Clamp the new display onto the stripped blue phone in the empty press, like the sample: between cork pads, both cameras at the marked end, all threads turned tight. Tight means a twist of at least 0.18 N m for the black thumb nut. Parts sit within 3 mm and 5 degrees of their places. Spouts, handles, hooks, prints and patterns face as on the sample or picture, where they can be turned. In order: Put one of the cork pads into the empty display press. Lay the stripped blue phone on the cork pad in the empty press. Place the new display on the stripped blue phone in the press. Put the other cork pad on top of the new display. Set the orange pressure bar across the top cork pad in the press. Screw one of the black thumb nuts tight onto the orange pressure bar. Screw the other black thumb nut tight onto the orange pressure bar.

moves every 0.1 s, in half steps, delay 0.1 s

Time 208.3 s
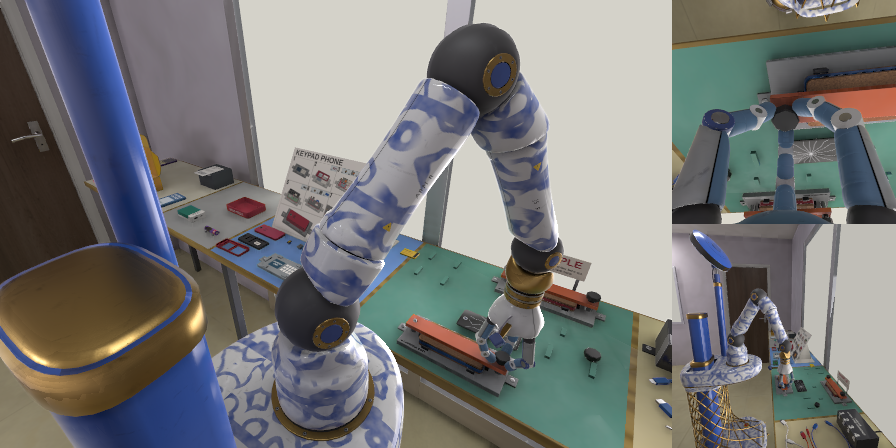C529 R582640374499600500478500598022t500482646i519507646m485512645e541509361

R497496501500558500500i459487470m529475474
R497496501498558499500
R497496501498554499500i458488470m527474474
R499496502500542500500
R500500500500490500500t501528482i457489470m527473474
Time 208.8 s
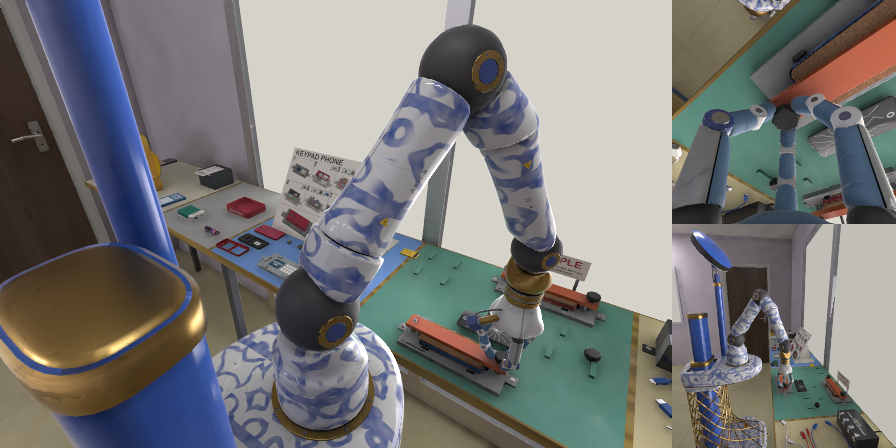C529 R582640374500600500530500596022t500482646i521505646m487513645e539509365

hold
Rt501528482i457490469m527472474
hold
hold
R500498500500504500500
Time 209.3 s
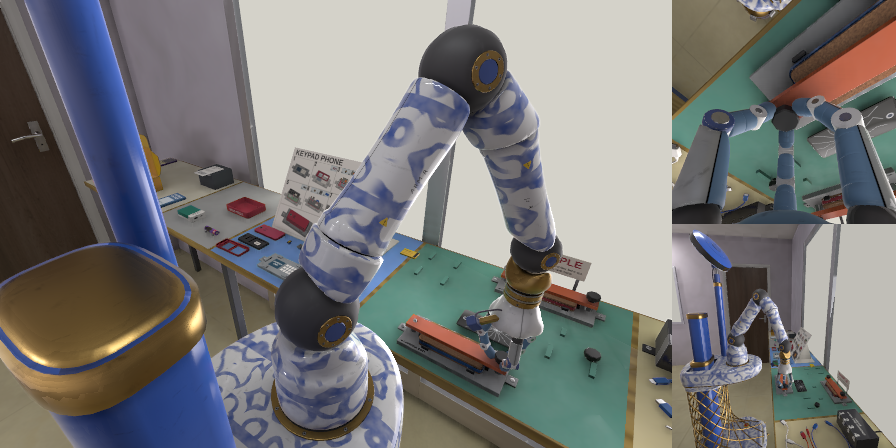C529 R582640374500600500525500597022t500482646i519507646m485512645e539509364

R500498500500510500500
R500498500500512500500
R500498500500512500500t501528482i457490469m527472473
R500500500500496500500t501528482
Rt501528482m527471473
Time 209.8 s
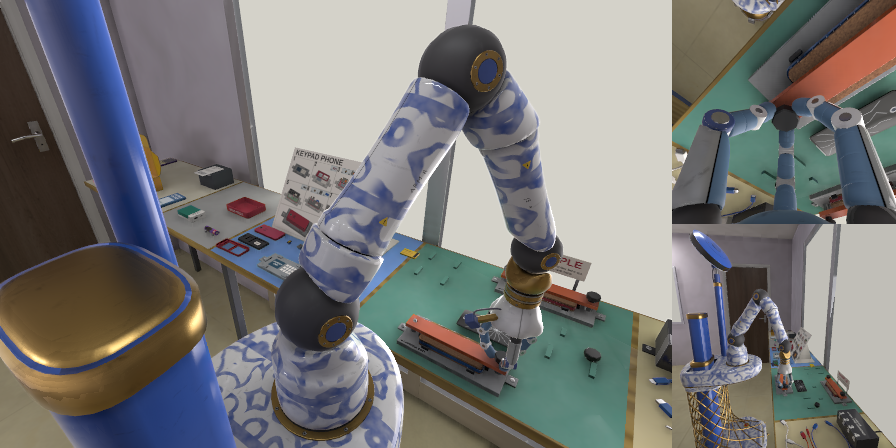C529 R582640374499600500531500595022t500482646i519507646m485512645e539509365

Rt501528482i457490469
Rt501528482
Rt501528482i457490469
Rt501517491i474490485m518483487
Rt500502499i497499499m502498499
Rt500499500i501500500m499500500
Rt500499500i501501500m499500500
Rt500499500i500502500m498500500
Rt500498500i500502500m498500500
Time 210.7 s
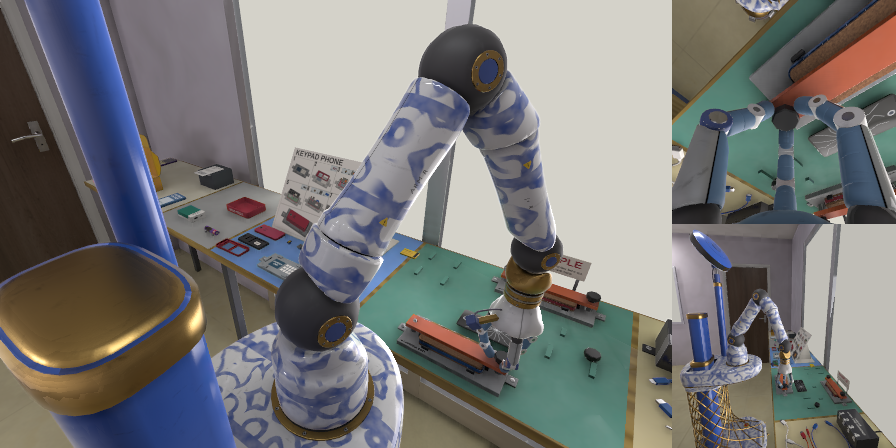C529 R582640374500600500528500596028t500479646i522508647m483513646e539509364

Rt500494500i503504500m494502500
Rt500494500i503505499m494501500
hold
Ri500502500m498500501
R500492500
R500476500
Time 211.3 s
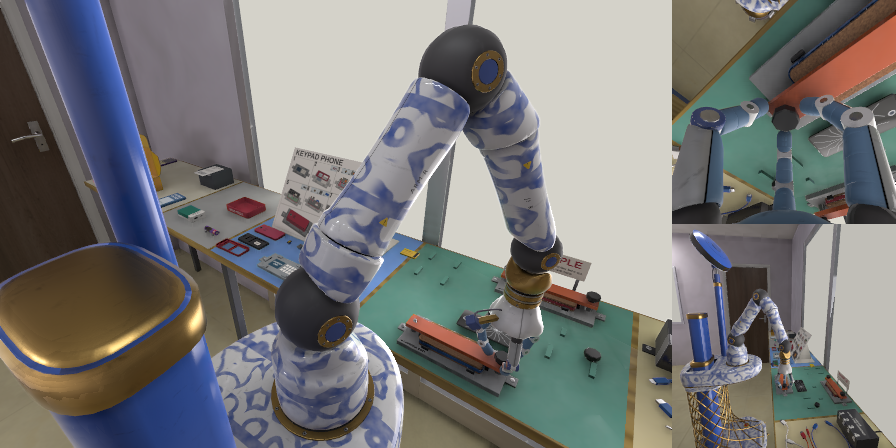C529 R582640374500600500528500596039t500473646i524513646m477514646e539509364

R506464502500494500500
R521460504500484500500
R541466507500472500500
R562476512500458500500
R575488513500448500500
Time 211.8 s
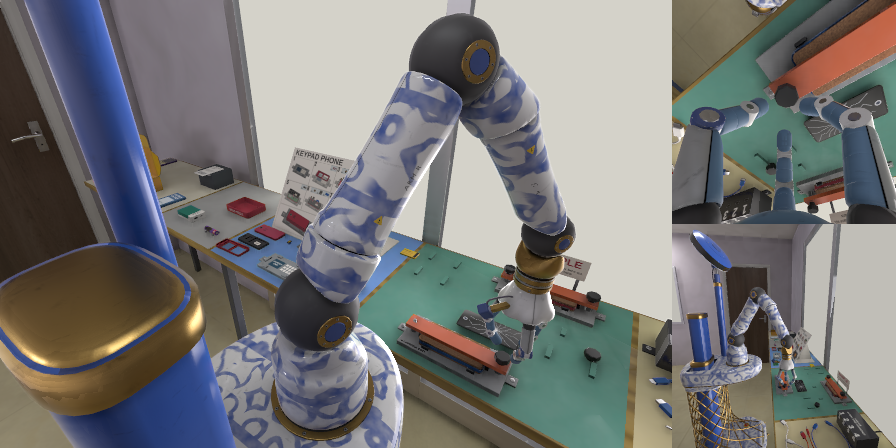C529 R587632374500600500517500599038t500473646i524513647m477514647e536506362

R583494516500442500500
R584498517501442498500
R583500516501444498500
R583502516501444498500
R581502515501444498500
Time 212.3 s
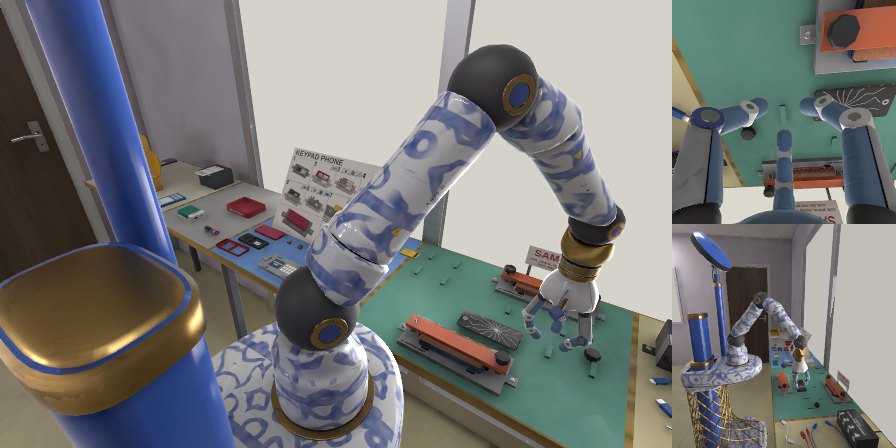C529 R608630379499600500465500594038t500473646i523513647m477514647e549515361

R580500516501446498500
R576502516501448498500
R568506513501456498500
R557510511501468498500
R538514508501482498500
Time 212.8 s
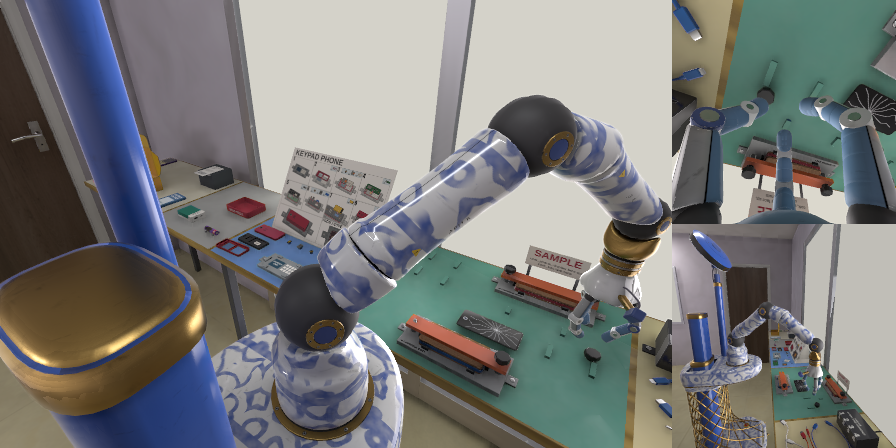C529 R629631382499600500426499567038t500473646i523513647m477514647e562529359

R518516505501492498500
R504514501
R500512500
R500508500
hold
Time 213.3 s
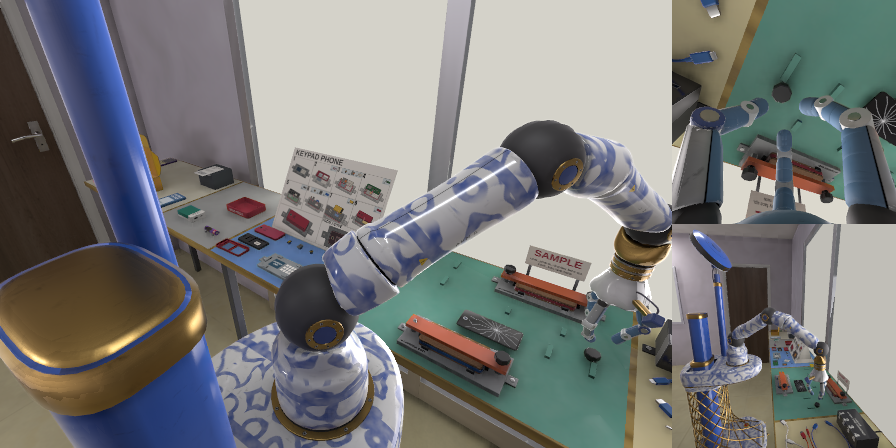C529 R634634383500600500420500560038t500473646i523513647m477514647e566535360

R498500499500498500500
hold
hold
R504520498t500497500i503502500m497501500
R506540494
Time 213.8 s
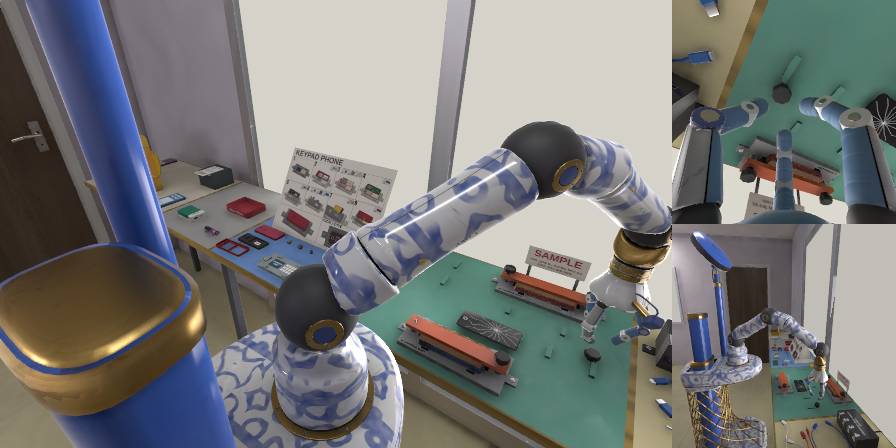C529 R634635383500600500420500559038t500473646i523513647m477514647e566535360

R503550495498500499500
R501550498
R500540500
R500526500
R500514500
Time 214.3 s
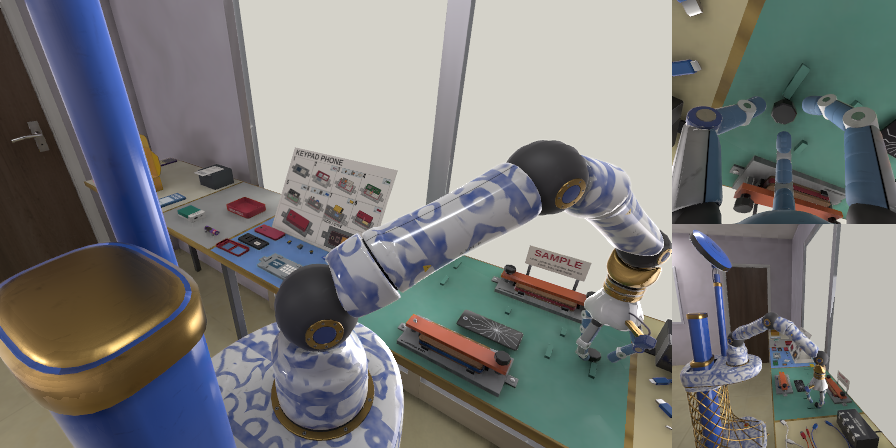C529 R635647383500600500419500559044t500470646i526515647m474515647e569541360

R500508500
hold
hold
hold
Rt500504500i496497500m505497500
hold
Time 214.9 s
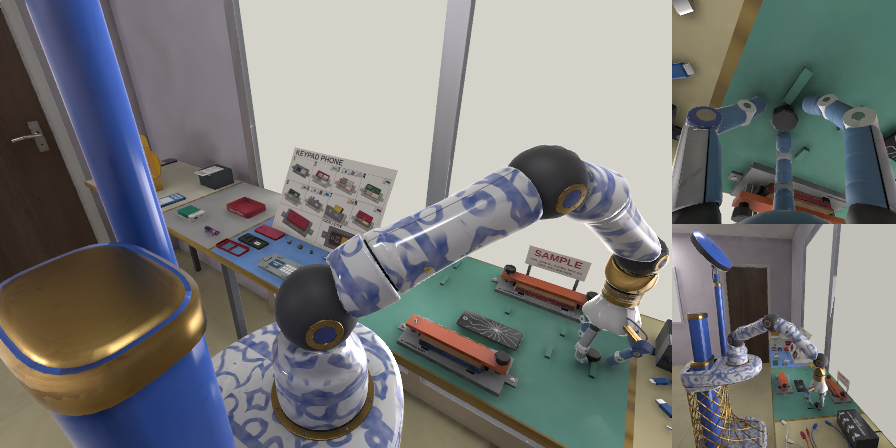C529 R635649383500600500420500559044t500470646i526515647m474515647e570543361

Rt500504500i496498500m505497500
Rt500504500i495498500m505497499
Rt500504500i495498500m505497500
Rt500504500i496497500m505497500
Rt500504500i496497500m504498500
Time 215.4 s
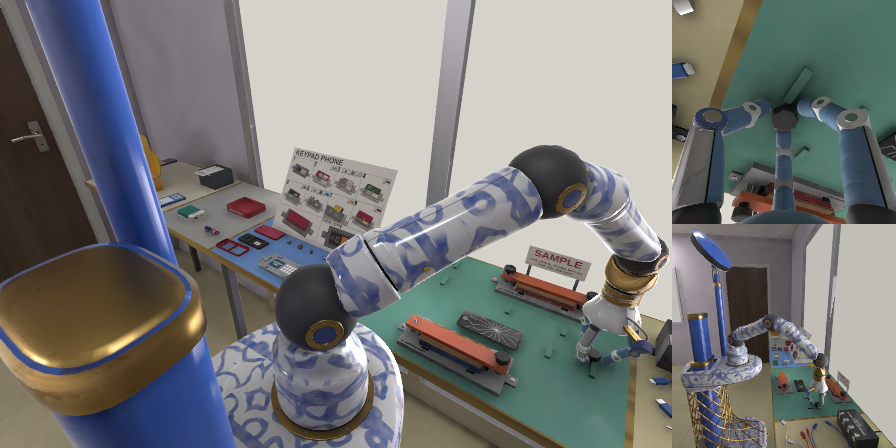C529 R635649383500600500420500559031t500476646i520512647m481511647e570543361

Rt500504501i499500500m501500500
Rt500505498i492496496m508495496
Rt500517491i477487486m523487485
Rt500526484i466480474m535480473
Rt500529482i464479471m536480470
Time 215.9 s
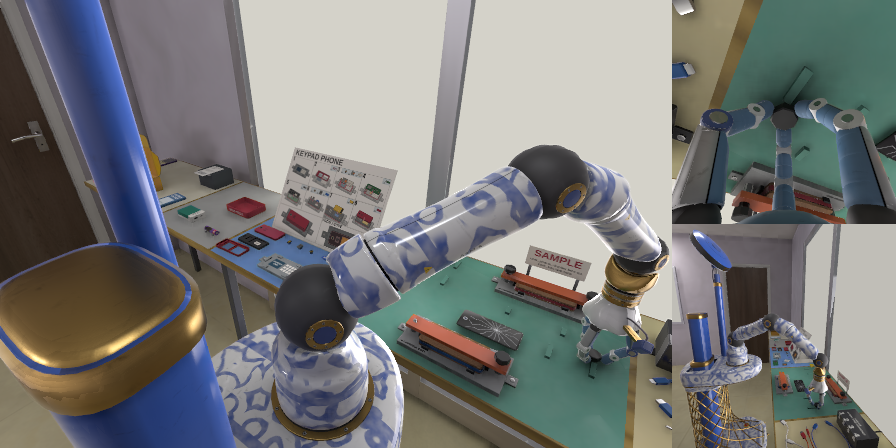C529 R635649383500600500420500559024t500480646i518511646m483509646e570543361

R500498500
R500492500t500527483m535480471
R500482500
R498472499
R492456502
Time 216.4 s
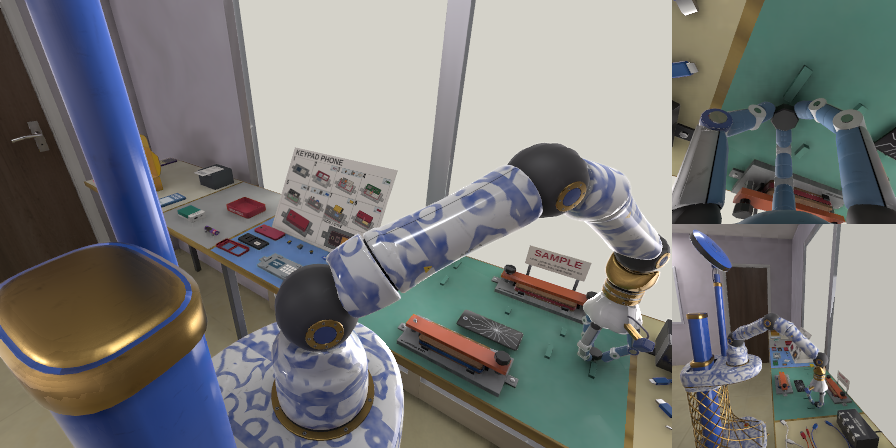C529 R635647383500600500420500559022t500481645i517511646m484509646e569542360

R482438505500498500500
R461432508500492500500
R437442512502482501500
R420460517501472503500
R409482519499464502500e450442503
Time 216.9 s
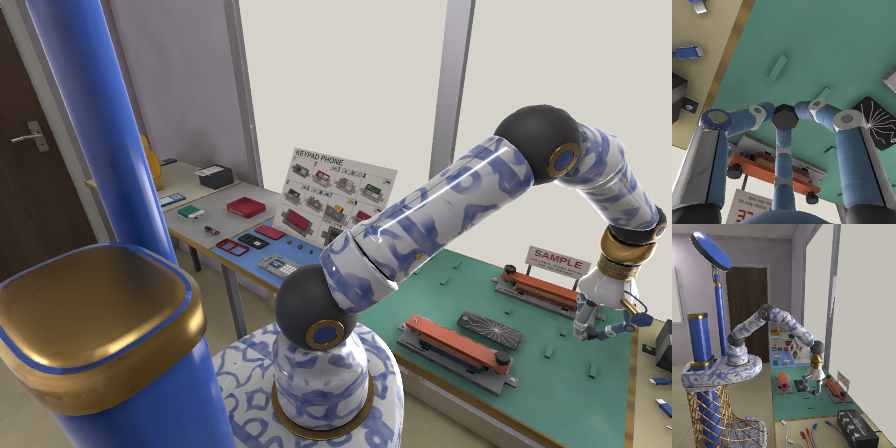C529 R627633384501600500416501554022t500481645i517511646m484509646e561528359

R406494520499460502500
R403498520499458502500
R404500519499458502500m536481471
R403500520501456503500
R402498522501456503500
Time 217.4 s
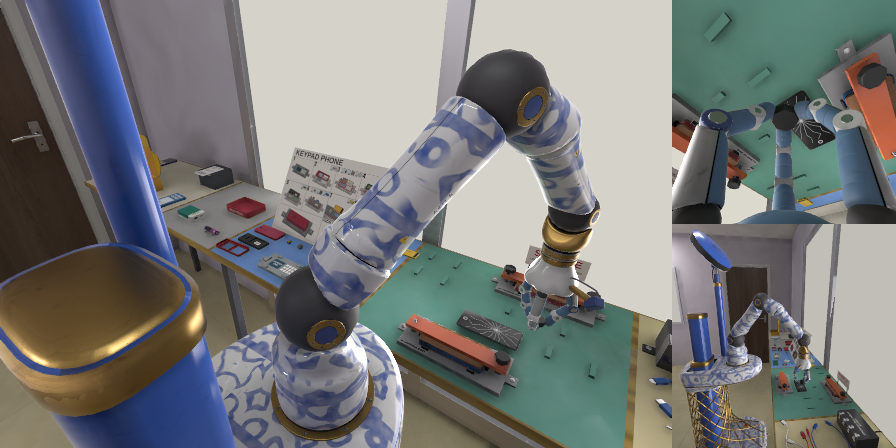C529 R602630390501600500402501520022t500481645i517511646m484509646e548514359

R405498521499458502500
R405500521499458502500
R403500520501458503500
R403500520502458501500
R405500521502458501500
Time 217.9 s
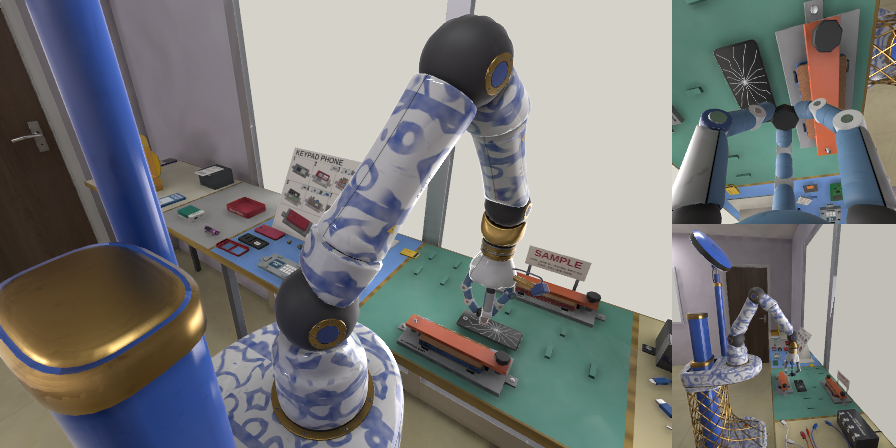C529 R576630395500600500402500480022t500481645i518511646m484509646e537506359

R408498521499460502500
R410498520499464502500
R421500518501472503500
R436500513501484503500
R458502509500492500500
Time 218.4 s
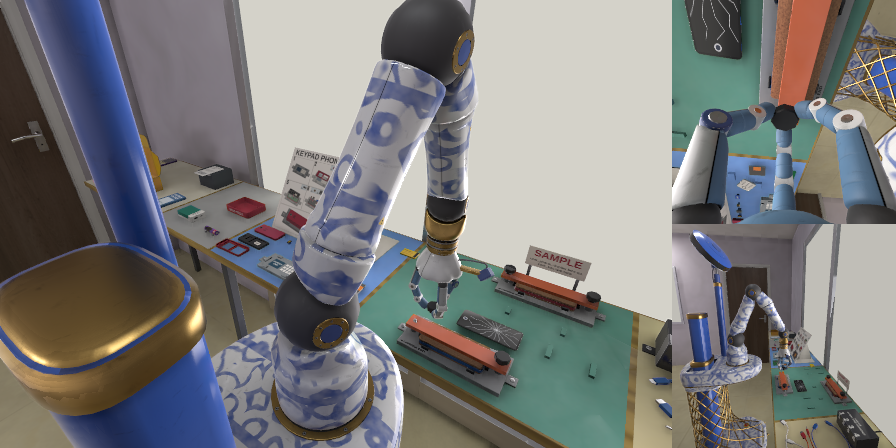C529 R552630401501600500415501448022t500481645i518511646m484509646e527501360

R478506505500496500500
R489508502
R497508501501500503500
hold
R502502501
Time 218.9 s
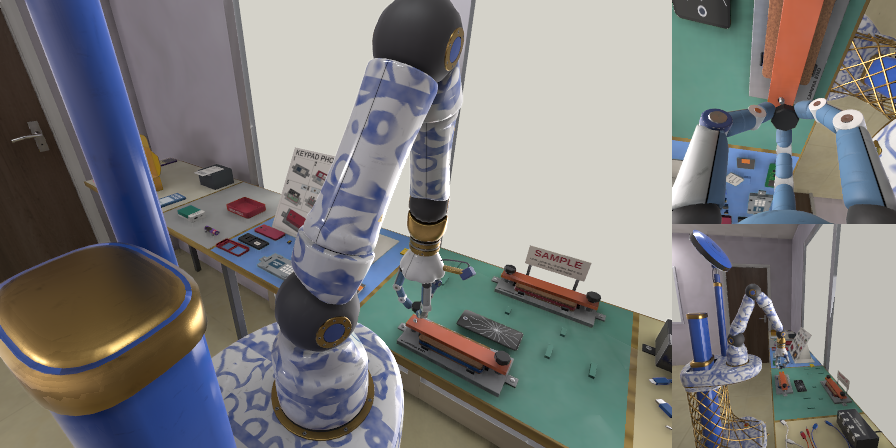C529 R545632402500600500417500445022t500481645i518511646m484509646e525501362

hold
hold
hold
R500502500
R499506502
R499508504
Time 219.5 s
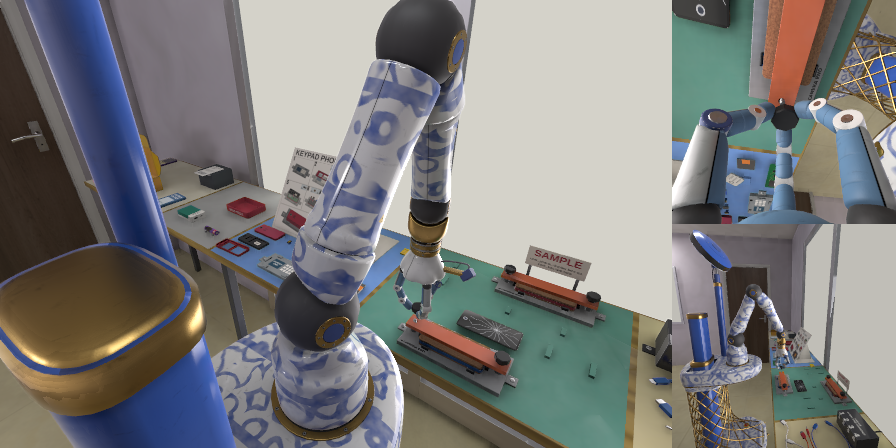C529 R545632402500600500417500445022t500481645i518511646m484509646e526501362

R499510504
R499510504
R499510504499500497500
R499510502t500526484m536482471
R500510500500500500500
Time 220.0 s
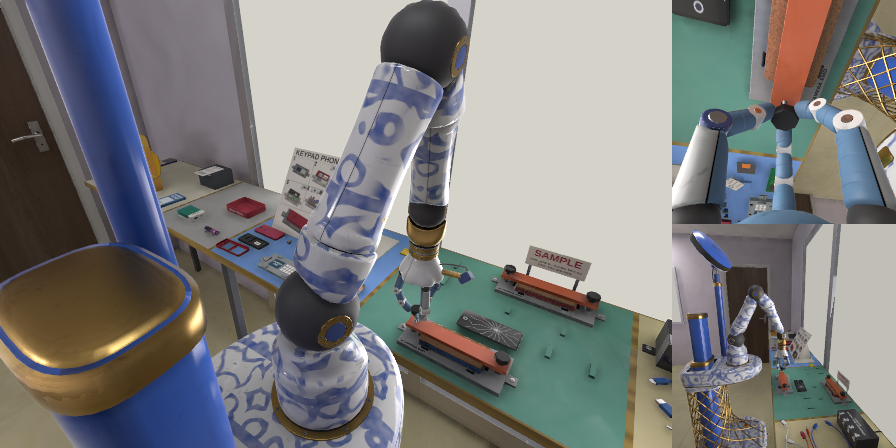C529 R545635404501600500417501445022t500481645i518511646m484509646e528503365

R500510500
R500510500
R500510500
R500508500i463479470
R500508500
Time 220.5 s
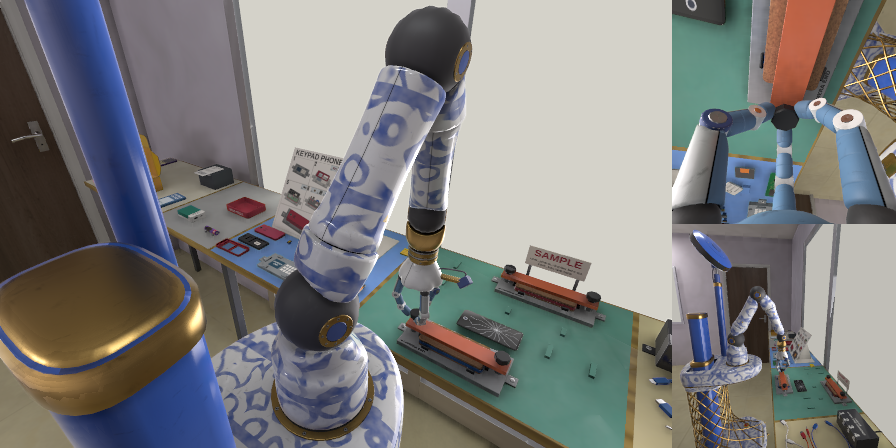C529 R545638404500600500417500445022t500481645i518511646m485510646e529504367

R500508500
R500500500i464480471m536481472
hold
hold
hold
hold
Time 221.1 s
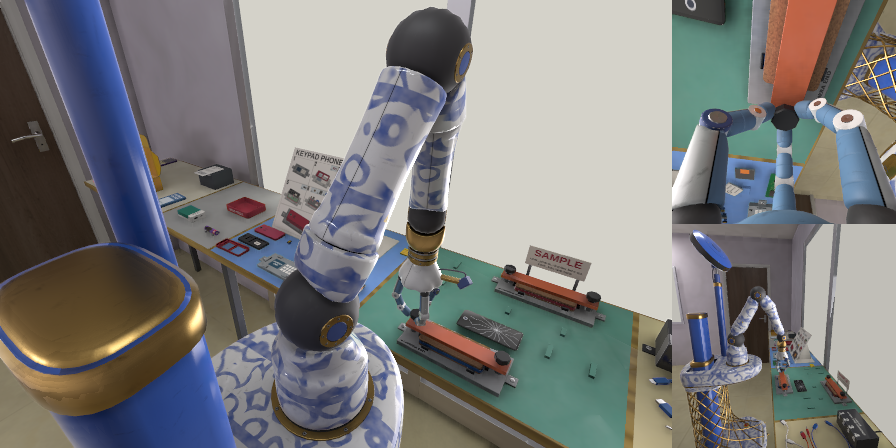C529 R545638404500600500417500445022t500482645i518511646m485510646e530505367

hold
R498500499
R497500498
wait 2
R500502500
hold
R500502500i463479470
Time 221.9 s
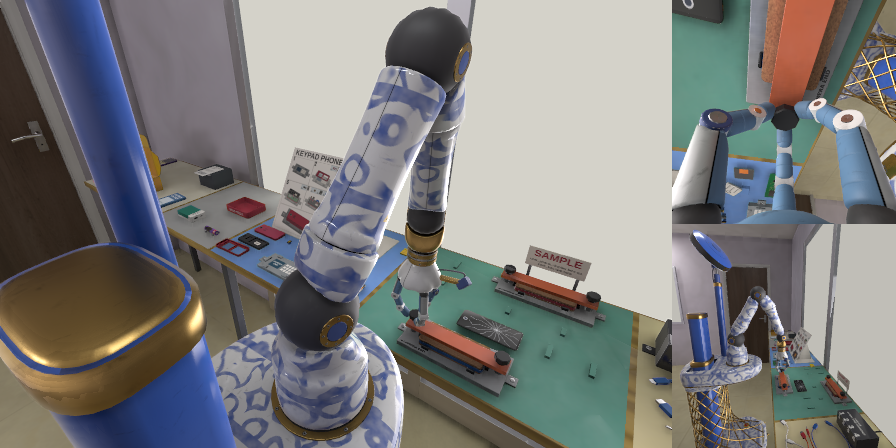C529 R545639404500600500417500445022t500482645i518511646m485510646e530504367

hold
hold
R500500500500528500500
R500500500500558500500
R500500500501582498500
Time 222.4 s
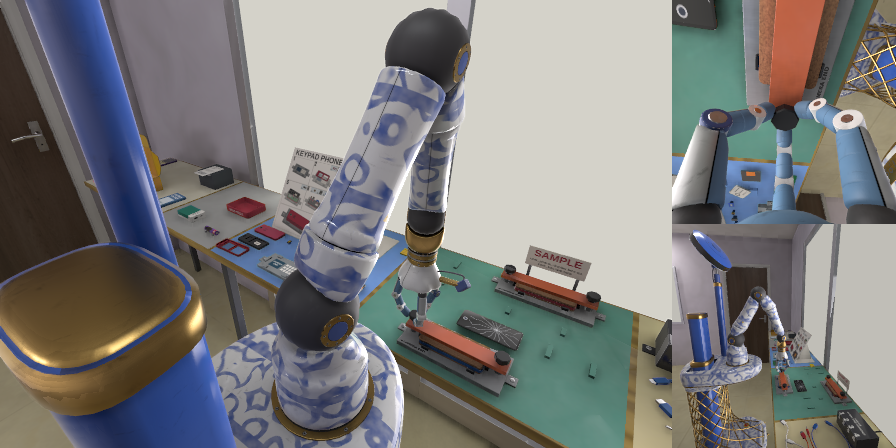C529 R545639404500600500410500457022t500481645i518511646m485510646e530505368

R498500499501596498500
R498500499500604500500
R498500499500604500500
R498500499498606499500
R498500499498606499500
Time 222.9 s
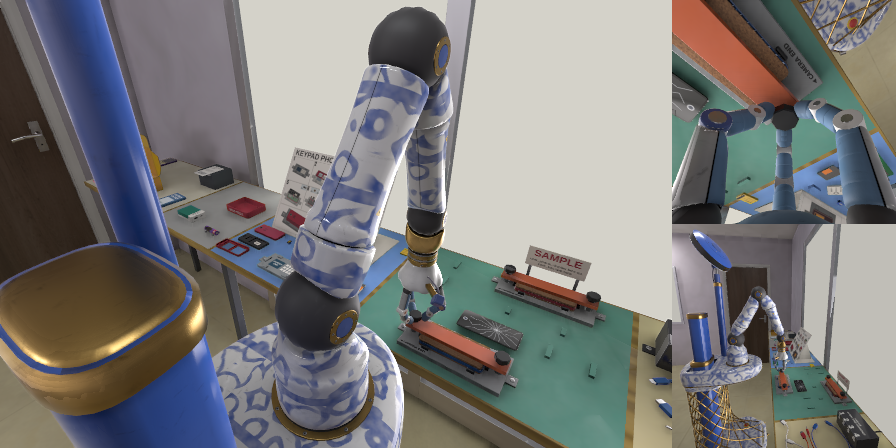C529 R545639404500600500410500545022t500481645i518510646m485509646e525504372

R498500499500604500500
R498500499500606500500
R497500501500604500500
R496500499500604500500
R497500501500604500500
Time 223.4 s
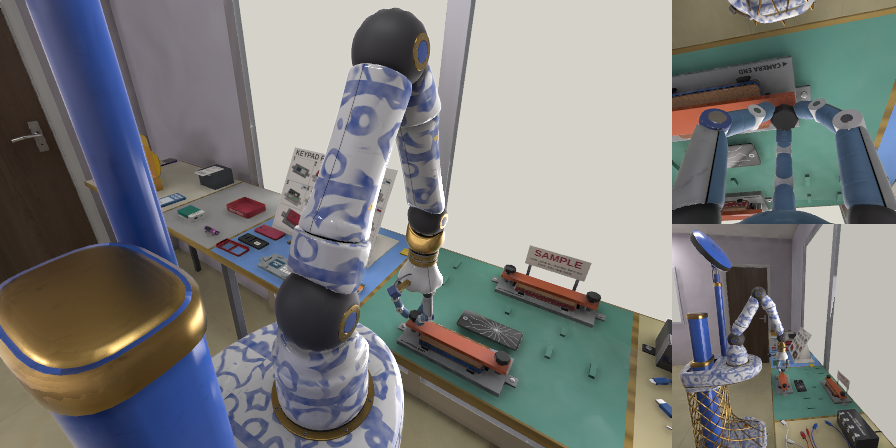C529 R545639403500600500487500599022t500481645i517510646m484509646e520504376

R497500501500606500500
R497498501500604500500e471502522
R497498501500606500500i464480470m537483471
R496500502500606500500
R496500502500604500500
